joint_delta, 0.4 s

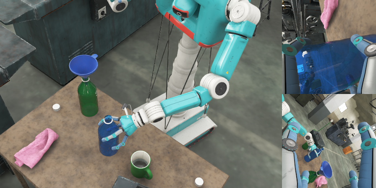R joints 38 19 9 133 82 -80 76, 383 -102 502, 28 96 -7, 95 -27 15, 126, tips 0 -73 123, 72 0 123, 0 72 123, -72 0 123. L joints 35 24 -14 63 -133 27 -152, 703 278 132, 86 -30 -41, -50 -60 -62, 98, tips 0 59 123, 50 0 123, 0 -52 124, -61 0 123. Torso joints 479. Camera 1010 862 1167, -40 -50 -76, -82 58 5

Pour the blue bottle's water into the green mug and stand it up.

R501500500499500500500500 L517525426454549435502485t500484500i480500498m500515500r529500499
